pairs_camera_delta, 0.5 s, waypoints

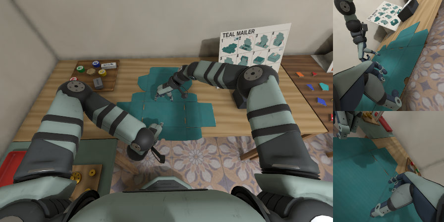R -15 -61 732, 0 53 85, -100 -1 0, 52, tips 13 -5 105, 13 82 105, 5 37 62, -8 34 55. L -37 114 642, 7 37 92, -35 88 -33, 31, tips 13 -9 91, 13 -70 92, 5 -37 61, -8 -34 54. Base. Head -1 58. Camera 643, 0 -53 -85

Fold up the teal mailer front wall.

R: position x=-2 y=+17 z=+22 rotation rx=+0.3 ry=+1.7 rz=+1.7 grip=+1 thumb thumb_x=+0 thumb_y=+0 thumb_z=+0 index index_x=+0 index_y=+0 index_z=+0 middle middle_x=+0 middle_y=+0 middle_z=+0 ring ring_x=+0 ring_y=+0 ring_z=+0 | L: position x=-7 y=+18 z=+17 rotation rx=-0.2 ry=+0.9 rz=+1.6 grip=+1 thumb thumb_x=+0 thumb_y=+0 thumb_z=+0 index index_x=+0 index_y=+0 index_z=+0 middle middle_x=+0 middle_y=+0 middle_z=+0 ring ring_x=+0 ring_y=+0 ring_z=+0 | base forward=+0 left=+0 turn_left=+0.0 | head pan=+0.1 tilt=+0.0
